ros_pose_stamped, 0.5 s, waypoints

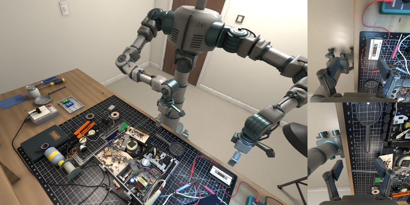R 384 77 109, 0 1 -100, 99 -12 -1, 85. L 381 453 108, -1 4 -100, 99 -13 -1, 96. Base. Camera 915 268 710, -68 -34 -65, -52 85 10
right_pose: {position: {x: 0.3836, y: 0.0766, z: 0.1086}, orientation: {x: -0.748, y: -0.664, z: -0.001, w: 0.004}}
right_gripper: {position: 0.0847}
left_pose: {position: {x: 0.3806, y: 0.4529, z: 0.1076}, orientation: {x: -0.751, y: -0.660, z: -0.010, w: 0.017}}
left_gripper: {position: 0.0959}
base: {forward: 0.0000, left: 0.0000, turn_left: 0.000}

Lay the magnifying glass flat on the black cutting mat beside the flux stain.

right_pose: {position: {x: 0.3692, y: 0.0681, z: 0.1233}, orientation: {x: -0.747, y: -0.665, z: 0.002, w: 0.002}}
right_gripper: {position: 0.0960}
left_pose: {position: {x: 0.3807, y: 0.4531, z: 0.1074}, orientation: {x: -0.751, y: -0.660, z: -0.010, w: 0.017}}
